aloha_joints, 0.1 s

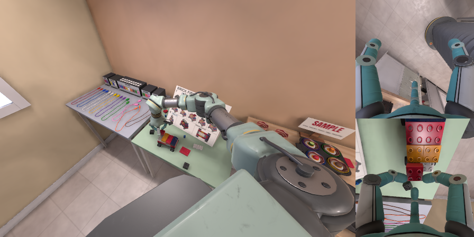R joints 73 26 -92 66 -127 89 98, 591 -194 95, 0 0 -100, -13 99 0, 32, tips 0 -26 133, 22 13 133, -18 10 132. L joints 129 86 -94 131 -127 150 -88, 270 409 429, 0 0 -100, 25 -97 0, 142, tips 0 82 147, 71 -41 147, -71 -41 147. Torso joints 467. Base. Head -31 45. Camera 95 -40 725, 60 -36 -71, -51 -86 0
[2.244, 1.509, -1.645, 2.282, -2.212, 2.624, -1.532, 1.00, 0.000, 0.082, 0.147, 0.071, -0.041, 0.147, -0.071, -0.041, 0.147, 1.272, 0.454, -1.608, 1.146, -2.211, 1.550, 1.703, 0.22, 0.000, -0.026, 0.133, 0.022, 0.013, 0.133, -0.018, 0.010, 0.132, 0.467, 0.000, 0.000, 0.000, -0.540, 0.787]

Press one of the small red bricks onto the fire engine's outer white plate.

[2.244, 1.509, -1.645, 2.282, -2.212, 2.624, -1.532, 1.00, 0.000, 0.082, 0.147, 0.071, -0.041, 0.147, -0.071, -0.041, 0.147, 1.252, 0.441, -1.606, 1.115, -2.212, 1.530, 1.701, 0.12, 0.000, -0.024, 0.132, 0.019, 0.009, 0.131, -0.017, 0.010, 0.131, 0.467, 0.000, 0.000, 0.000, -0.541, 0.787]
